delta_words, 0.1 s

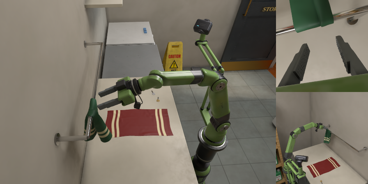R -151 527 517, -92 39 -9, 10 0 -99, 60. Camera 984, 0 68 73, 100 0 0

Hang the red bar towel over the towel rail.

R right 45 down 16 away 24 tipaway 1 tipright 5
